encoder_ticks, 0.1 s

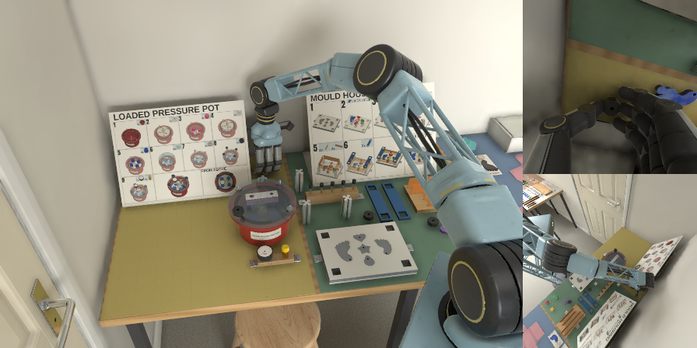R joints 50 74 38 57 -36 58 -158, 807 -463 25, 6 8 -100, -78 63 1, 24, tips 0 -22 174, 30 22 177, 0 25 178, -30 17 177. Torso joints 560. Camera 137 536 974, 43 -64 -64, -85 -53 -4
2617,2893,2475,2701,1634,2712,251,24,0,-22,174,30,22,177,0,25,178,-30,17,177,560

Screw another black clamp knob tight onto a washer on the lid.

2623,2873,2480,2713,1640,2719,251,9,0,-10,170,30,17,176,0,11,174,-30,13,175,560
